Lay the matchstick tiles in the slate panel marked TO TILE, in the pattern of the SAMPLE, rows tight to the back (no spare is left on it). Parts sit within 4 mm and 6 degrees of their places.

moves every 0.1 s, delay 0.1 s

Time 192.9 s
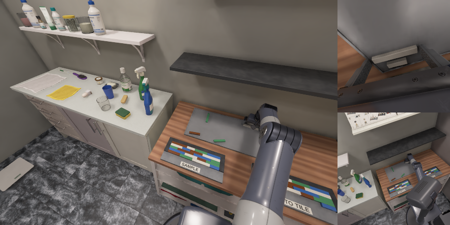C543 R649673399516594530412500548108e596590315

R500499499500500500460
R500499499500500500460
R500500499500500500460
R500499499500500500460
R500499499500500500490
R500499500500500500490
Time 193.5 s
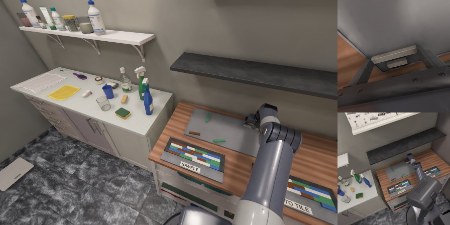C543 R649673399516594530412500548098e596590315

R500499500500500500490
hold
R499495499
R500487499
R501483489
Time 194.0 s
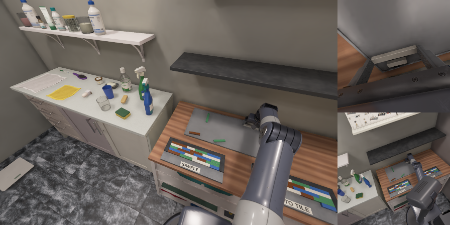C543 R649672399516594530412500548098e596590315

R502487471
R504490456501499500500
R504492448500498500500
R504494447
R504496447499499500500
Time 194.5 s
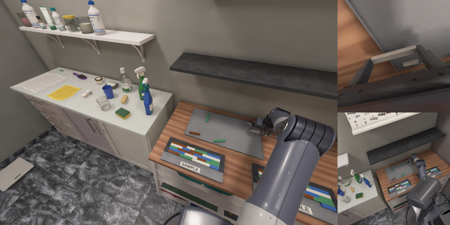C543 R650666380516594531411500546098e596572305

R504496447500498500500
R504496446
R504497446500499501500
R504498446499498501500
R505498447
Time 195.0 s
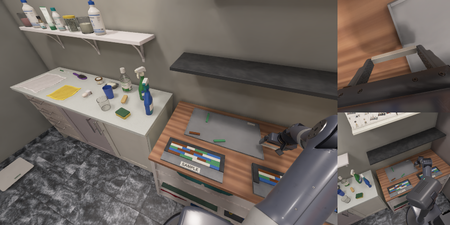C543 R653665352515594531410499544098e597557290

R504498447500499500500
R504499447500498500500
R504500446
R504501447500499500500
R504502447500499500500
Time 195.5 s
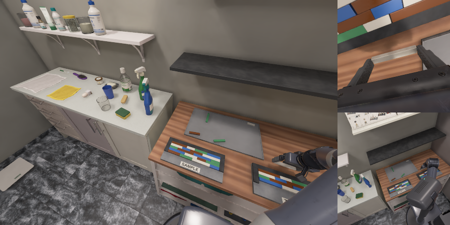C543 R656665323514594532409499541098e598549275

R505503447499498500500
R505503446499498500500
R504504449
R503505454500499500500
R502504467
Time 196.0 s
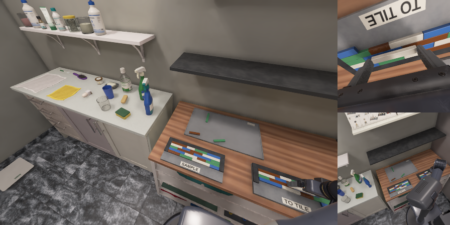C543 R658667296513594532408500539098e601545261

R500502485
hold
hold
hold
hold
hold
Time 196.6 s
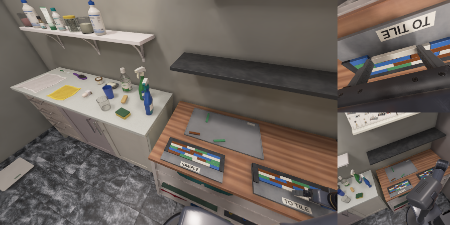C543 R659668289513594532408500538098e602545257

R500500501
hold
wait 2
R500504500500499499500
R500508500
R500509500
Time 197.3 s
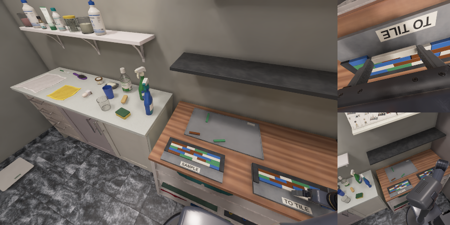C543 R659669290513594532407500538098e603546257

R500507501
R500504502
R500501502
hold
hold
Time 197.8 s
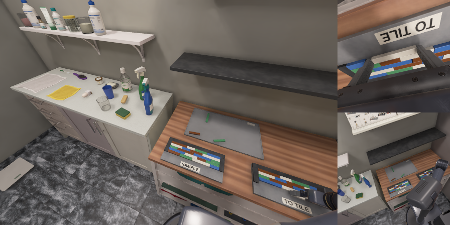C543 R659672290513594532407500538098e605548258

R500499501500500500510
R500499501500500500504
hold
R500500499
R500500499500500499500
R498499497499501497500
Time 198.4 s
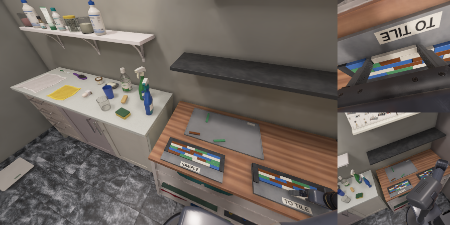C543 R659672290513594532407500538102e605548258

R497497496498502494500
R497497496498502494500
R500498498498501496500
R507499497
R511500496
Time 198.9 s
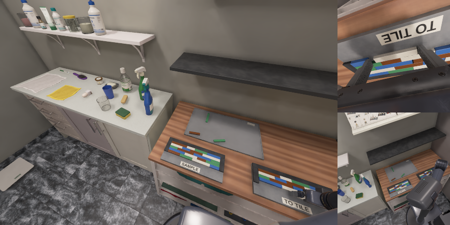C543 R659671289521593528409509540102e602546258

R509500496
R504498497
R500493499
R498488500
R498491500
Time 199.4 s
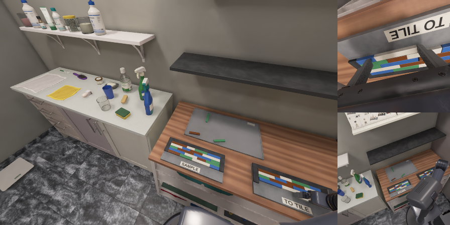C543 R662669288521593528409509540102e603546258

hold
hold
R487497514499491501460
R473495529497481502460
R465495537496475502460
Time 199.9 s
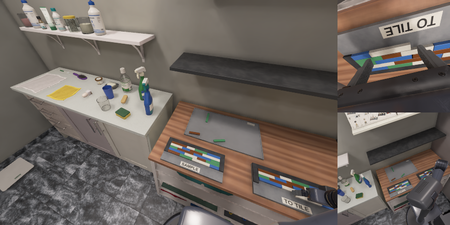C543 R658667292518594529405508531095e600544258

R463496538496473502460
R462497539495472501460
R463497538495473501460
R462498540495472501461
R462498540496472500500
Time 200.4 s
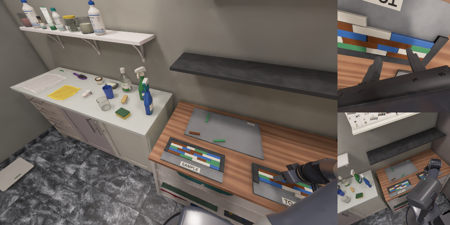C543 R638665312502597525402506481050e593543268

R462499540496472500500
R463499539495473499500
R463500540495473499500
R463500539496473498500
R463500538497473498500
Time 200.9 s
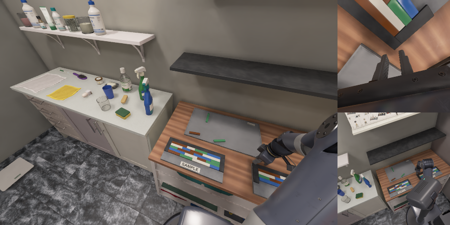C543 R618665334493599514425504434025e586544282

R462501539497473498500
R463502539497473497500
R463502539497472496500
R462502540497472496500
R463503539498473496500
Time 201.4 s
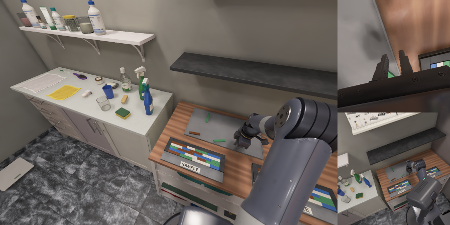C543 R598666356495600504468502405025e576549296

R467504535499476496500
R472504529499479497500
R483502517500487498500
R494500505
hold
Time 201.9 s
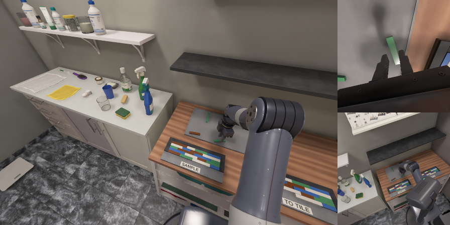C543 R584668370500600500503500400025e567556307

hold
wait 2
R502499498
hold
R501499498
hold
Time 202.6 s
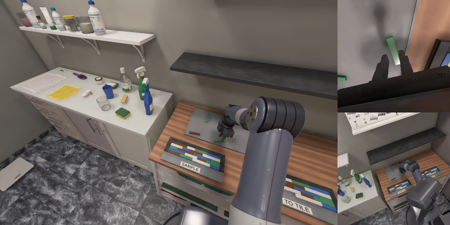C543 R584668370500600501503501400025e567556307

hold
R500506499
R499514499500500501500
R499516499
R500513499
R500507498
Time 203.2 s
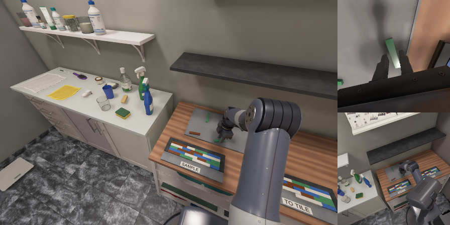C543 R584673370499600500503500400025e567558308

hold
R500500499
hold
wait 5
R500499499500500500475
hold
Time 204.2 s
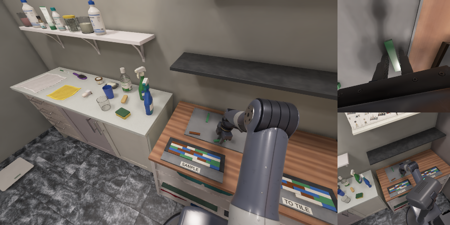C543 R584675370499600500503500400024e568559309

hold
hold
R500495499
R500487499
R505482492500501500500
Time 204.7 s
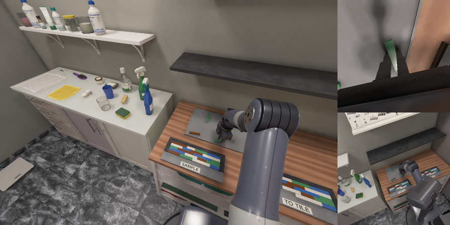C543 R584674370499600500503500400015e568559309

R515484478500503500500
R524488467500505500500
R529490460500506500500
R530491458500506500500
R530492458499506500500
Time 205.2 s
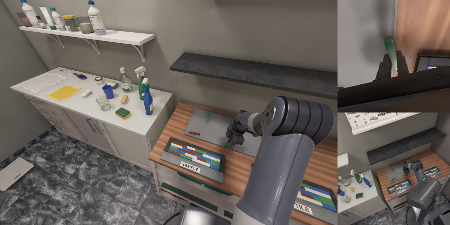C543 R594667356499600501495501400015e571551300

R530494458499507499500
R530496459500506499500
R530497458500506500500
R530498458500506500500
R529499458499506500500
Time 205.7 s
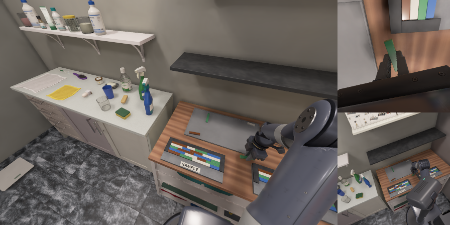C543 R611664333499600501483501401015e578544287

R530500458499507500500
R530501459500507499500
R530502458500506499500
R530504458500506500500
R530505459499507500500
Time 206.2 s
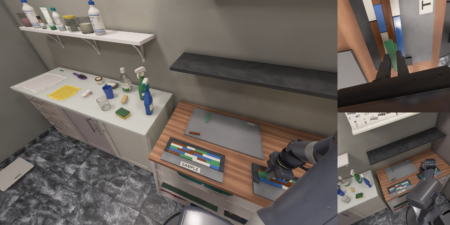C543 R627665311500600501472501404015e586542276

R528507461499506500500
R525508465500505499500
R518507475500504499500
R508503488
hold
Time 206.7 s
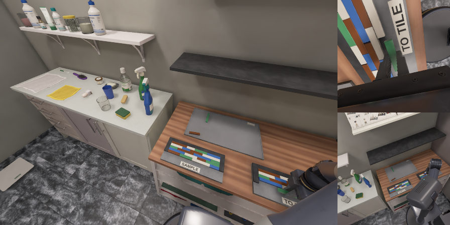C543 R640669294500600501462500407015e595544268

R499499500
hold
hold
hold
R500500500
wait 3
R499505500
R499510500500500501500
R500510501
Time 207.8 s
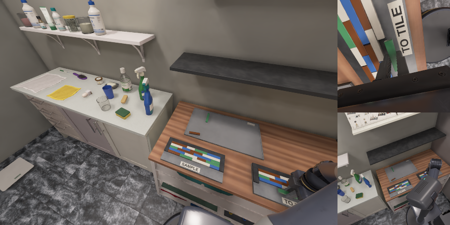C543 R640670294500600500462500407015e596544269

R502507501
R502504499
R502501498
R502500498
R501500499
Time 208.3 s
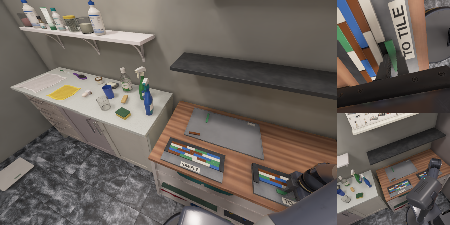C543 R641673294499600500462500407015e598546270

hold
hold
R500500500500500500510
R500500500500500500507
hold
hold
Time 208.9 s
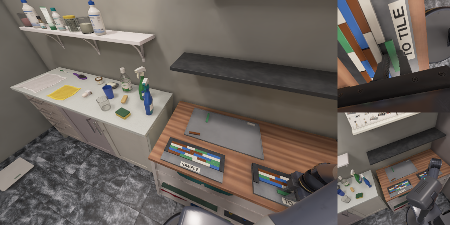C543 R641673294499600500462500407022e598546270

R499496499
R499491499
R496490492
R490494478
R489501476
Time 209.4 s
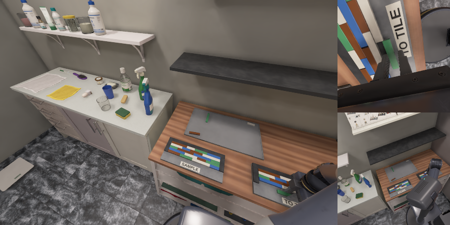C543 R640671292499600500463500407022e596545268

R494507487
R500508502
R506504512
R506501513
R503500507
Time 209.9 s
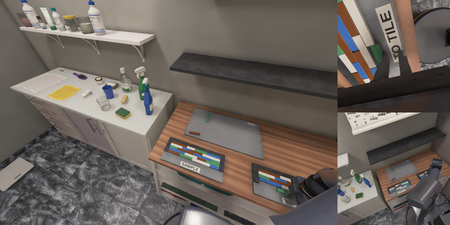C543 R639673290499600500462500407022e597545267

hold
hold
R498494494
R494489491
R483488504
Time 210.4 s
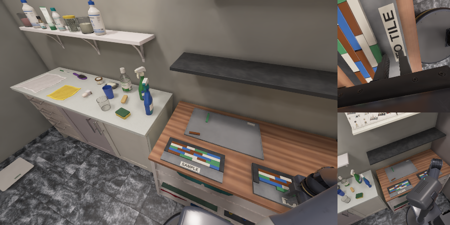C543 R639672289499600500462500407022e597545267

R473491523500499500500
R467493534500498500500
R464494537500498500500
R463495538500498500500
R462495539500498500500
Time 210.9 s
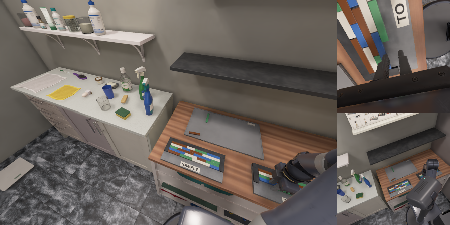C543 R623667303500600500465500406022e587540271

R462496539501498501500
R464496538501498501500
R464497538
R463497539500498500500
R463498539
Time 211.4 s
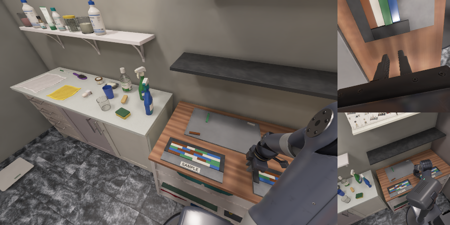C543 R603665324499600500468500405022e576540281

R463498539501498500500
R463499539501498500500
R463499539501498501500
R464500538501498501500
R464500538500498500500
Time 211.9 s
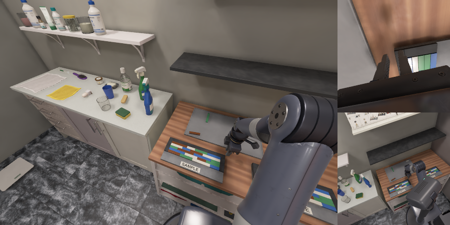C543 R583665346499600500472500404022e566543291

R464500537500498500500
R464501538
R464501538501498501500
R464502538501498500500
R464502538501498500500
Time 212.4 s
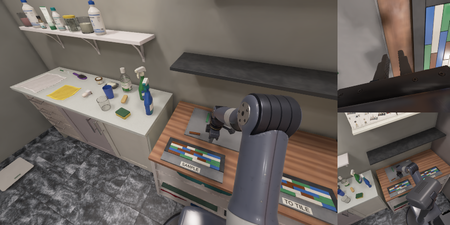C543 R563666367499600500475500403022e557550303

R465503536
R467504534500498500500
R472504529
R483503517
R495500505
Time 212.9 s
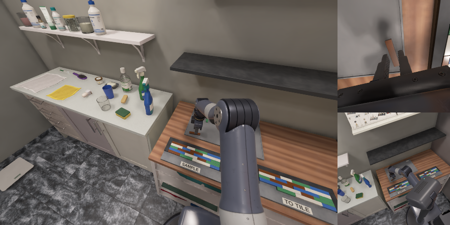C543 R545668384500600499478499402022e548561314

hold
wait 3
R501499498
R502499498
hold
hold
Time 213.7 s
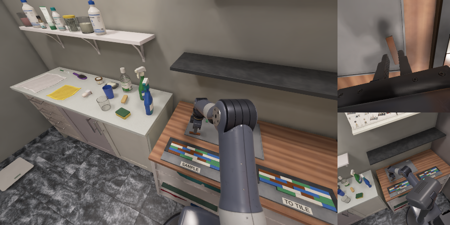C543 R545668385500600500478500402022e547562314

hold
R500506498501499501500
R500513498
R500516498
R500514499
R500507499
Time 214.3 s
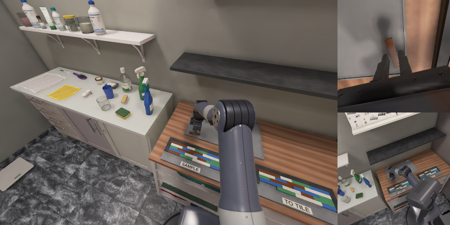C543 R545673385499600501479500402022e547564316

hold
hold
R501499499500500500478
hold
hold
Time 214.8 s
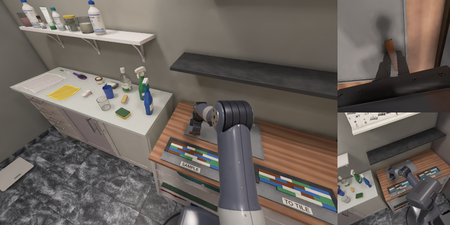C543 R545675385499600500479500402016e547565317

hold
R500498498
R500491499
R502484497
R514483485500501500500
R526486470500502500500
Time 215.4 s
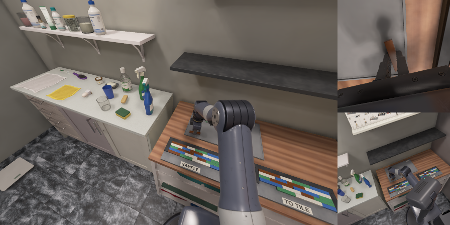C543 R545671385499600501479500402015e548563315

R534489462500502500500
R536491460500502500500
R538493458499502500500
R538493457499502500500
R538495457500503499500
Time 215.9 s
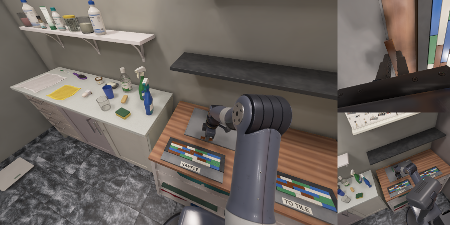C543 R562666366499600501475500403015e556551304

R538495457500503499500
R537497459500502500500
R537498459499502500500
R537498458499502500500
R537499458500502500500
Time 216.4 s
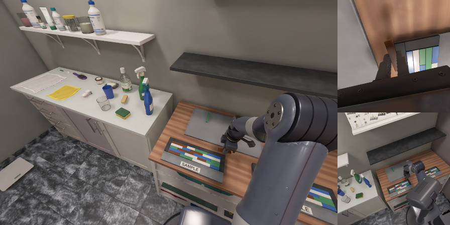C543 R583665344499600501471500404015e566542291

R538501458500503499500
R537501458499503499500
R537502458499502500500
R537503458500502500500
R537505459500503499500
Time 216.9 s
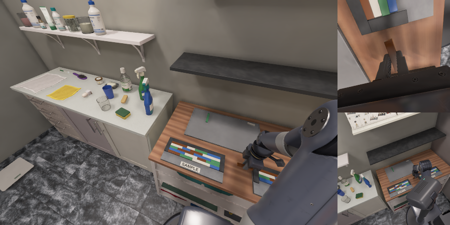C543 R603665322499600501466500406015e575539280

R537506459
R535507462499502500500
R530507468
R517505481500501499500
hold
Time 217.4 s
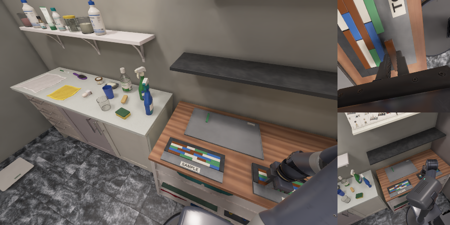C543 R622669301499600501463500407015e586540272

hold
hold
hold
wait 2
R499500501
hold
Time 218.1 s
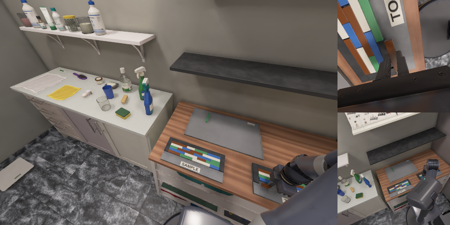C543 R623669300500600501462501407015e586540271

hold
hold
R500505500
R500510500500500501500
R499511500
R499507501
